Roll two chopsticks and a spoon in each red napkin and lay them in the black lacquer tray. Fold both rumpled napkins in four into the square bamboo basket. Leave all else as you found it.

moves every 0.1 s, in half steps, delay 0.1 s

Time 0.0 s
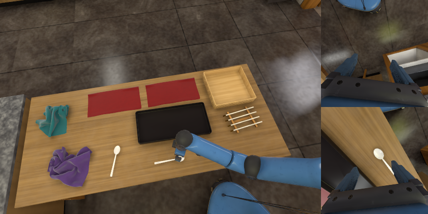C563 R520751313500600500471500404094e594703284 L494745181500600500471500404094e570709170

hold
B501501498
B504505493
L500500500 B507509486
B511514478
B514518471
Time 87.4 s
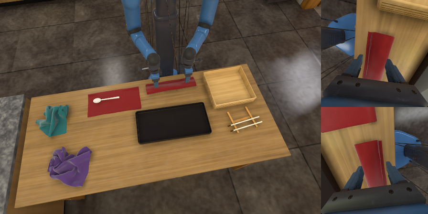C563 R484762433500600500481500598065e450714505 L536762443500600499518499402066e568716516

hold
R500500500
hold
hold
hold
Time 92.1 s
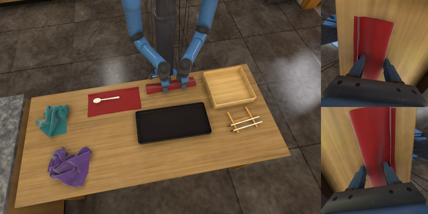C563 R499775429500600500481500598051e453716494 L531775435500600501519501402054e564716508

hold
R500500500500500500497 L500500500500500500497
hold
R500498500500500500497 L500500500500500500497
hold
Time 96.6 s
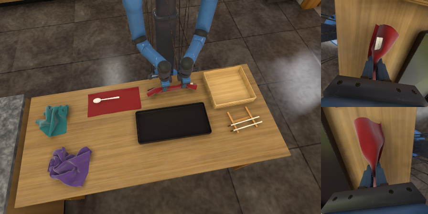C563 R499760416500600501481499598013e460716484 L531760422500600501519501402014e559715495

R501490448 L499490446
R501494444 L499496444498502500500
R501498442498502500500 L499498442
R501500442 L499500440
R501498442 L499500440
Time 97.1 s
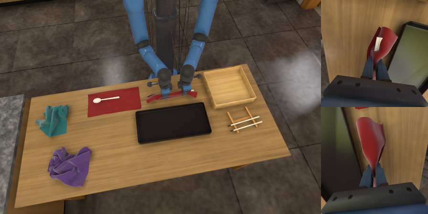C563 R499758401500600500482500598013e465715472 L531758407500600501518500402014e555712481

R499498442 L499498442500502502500
R501498442500502500500 L499498442
R501500442 L499498442
R501500442 L499498442
R499500442 L497498442500502500507
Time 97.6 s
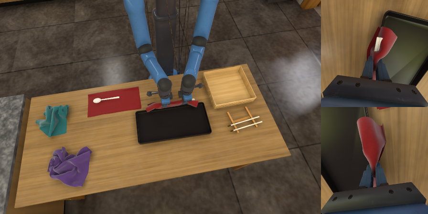C563 R499758385499600500483500598013e470711458 L531758390500600501518501402014e553706467

R499498442 L499498442
R501498444 L499498440498502500507
R501498446498502498500 L501498444
R500500458 L500500458
R500498474 L500500474
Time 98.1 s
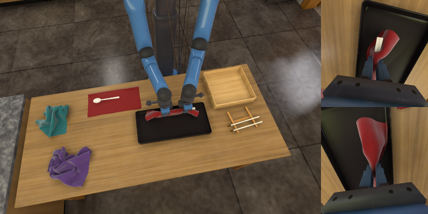C563 R498758371500600500484500599013e472706448 L531758377500600501517501401015e550699455

R500498490 L500498490
R500496500500500500500
hold
hold
R500500500
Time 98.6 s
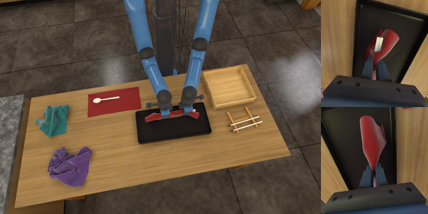C563 R498758369500600500484500599013e473704444 L531758375500600500517500401015e550696452

hold
hold
hold
hold
hold
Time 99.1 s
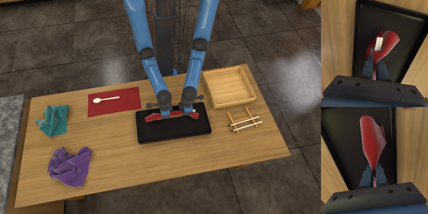C563 R499758369500600500484500599013e473705444 L531758375500600500517500401015e550696452

hold
hold
hold
hold
hold
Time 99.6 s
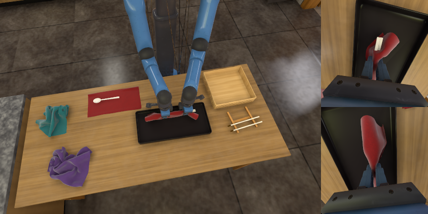C563 R498758369500600500484500599013e473705445 L531758375500600501517501401015e550696452

hold
hold
L498500500500500500507
hold
hold
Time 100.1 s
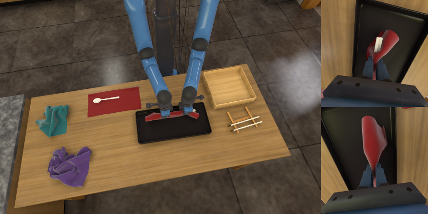C563 R498758369500600500484500599013e473705444 L531758375500600501517501401014e550696452

L500498502
hold
hold
hold
L500500500500502502500
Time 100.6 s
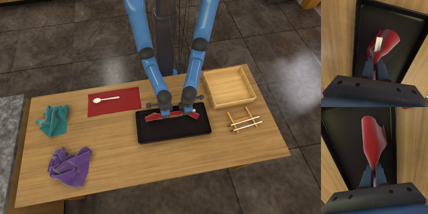C563 R498758369500600500483500599013e473705444 L531758375500600501517501401013e550696452

hold
hold
hold
hold
hold
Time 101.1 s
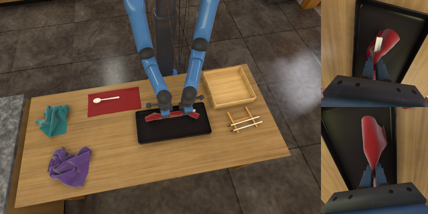C563 R499758369500600500484500599013e473705444 L531758375500600501517501401014e550696452

hold
hold
hold
hold
hold
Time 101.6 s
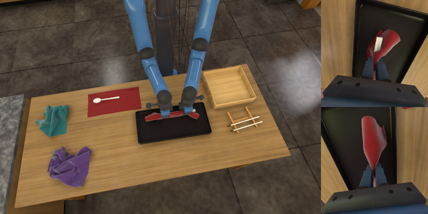C563 R498758369500600500484500599013e473705444 L531758375500600501517501401013e550696452

hold
hold
hold
hold
hold
